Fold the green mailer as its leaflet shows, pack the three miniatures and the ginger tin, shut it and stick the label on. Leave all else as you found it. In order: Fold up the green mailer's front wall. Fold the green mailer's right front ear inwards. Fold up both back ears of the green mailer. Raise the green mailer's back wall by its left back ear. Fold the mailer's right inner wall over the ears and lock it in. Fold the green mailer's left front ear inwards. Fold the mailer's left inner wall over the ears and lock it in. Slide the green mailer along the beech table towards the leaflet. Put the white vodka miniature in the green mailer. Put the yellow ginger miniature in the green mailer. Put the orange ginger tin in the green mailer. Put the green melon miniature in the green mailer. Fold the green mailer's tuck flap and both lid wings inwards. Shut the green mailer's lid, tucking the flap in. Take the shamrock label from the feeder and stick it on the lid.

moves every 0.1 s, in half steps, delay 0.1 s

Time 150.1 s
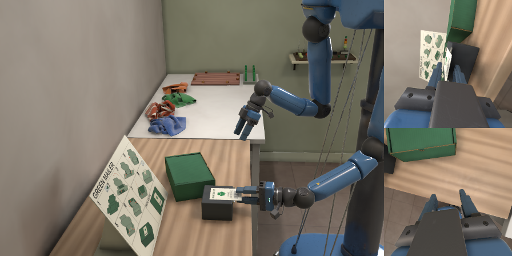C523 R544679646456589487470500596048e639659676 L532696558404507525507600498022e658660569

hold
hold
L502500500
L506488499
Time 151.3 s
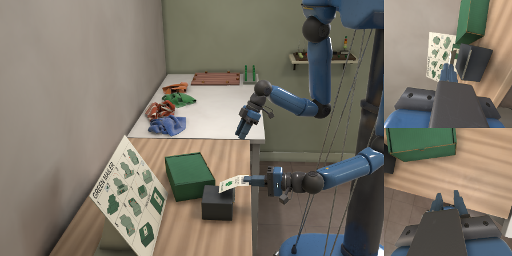C523 R544679646456589487470500596029e639659676 L539679558404508525507600498000e669660573

R445502488508466503500 L482476538501502506500
R425504484510456503500 L464478559501500508500
R417504483510452503500 L452476573501500508500
R417504485510448503500 L443474582503498508500
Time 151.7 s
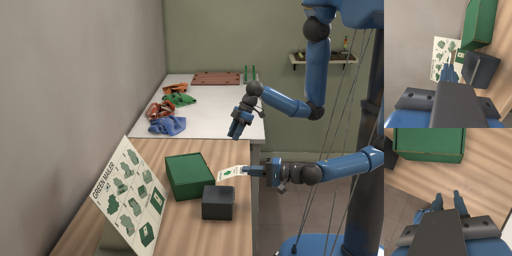C523 R533679644458589482450494587029e628660673 L537673565403503526503600499000e669660573

R419502485510448503500 L440472588505496507500
R419500483510450503500 L438476588506494505500
R419502483510450503500 L435482586506490503500
R419504485512450503500 L431492583504488496500
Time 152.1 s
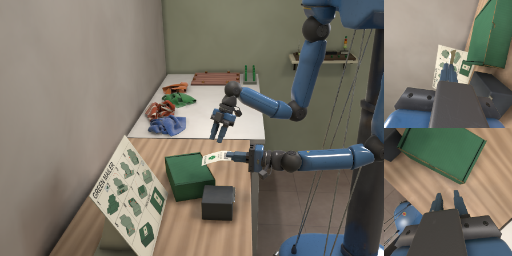C523 R515680640466590473421488560029e607659669 L523667584403498523498600502000e660660573

R423502486510452505500 L432498577505486494500
R437500487508460503500 L443504562505488492500
R453500491506468503500 L457512548501490490500
R460500494506474503500 L464514538499490488500
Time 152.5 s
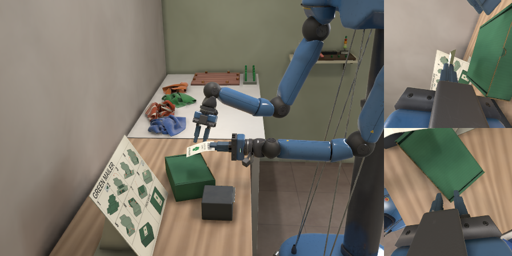C523 R498681637474592469406483528029e589652667 L509666601401500513501600506000e645657578

R461500492506474503500 L464514538501488488500
R445502490508466503500 L455526546500484484500
R429504488510456503500 L446538553496480477500
R429504490508458503500 L453538547495482475500
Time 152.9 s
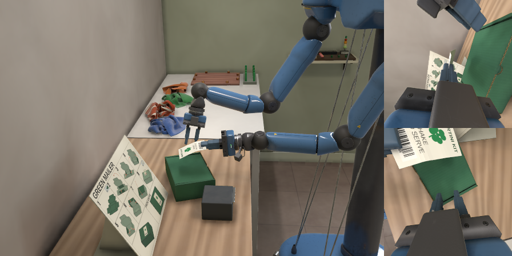C523 R488681635480593468402481504029e576645665 L500670610401510503510599506000e634653584

R443502492506466503500 L468532535494486479500
R468500495506480503500 L488520517497492488500
R492496497 L500504504
hold
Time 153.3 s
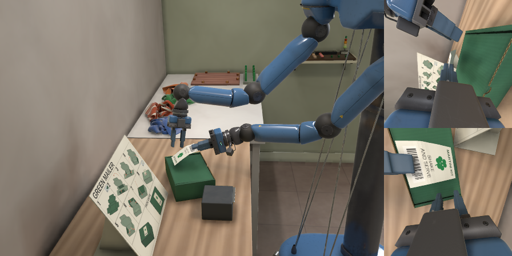C523 R475683634487594469404480478029e562634663 L492677618403524492524597505000e622645593

hold
hold
hold
R498502500
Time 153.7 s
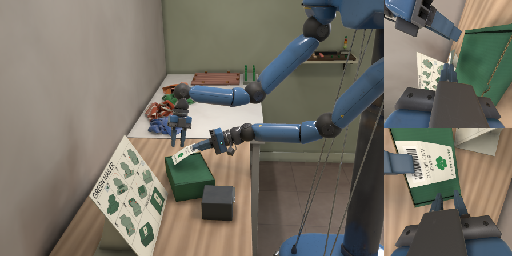C523 R476682633487594469405479478029e562634663 L493677618403524492524597505000e622645593

L500500500
L500500500
hold
hold
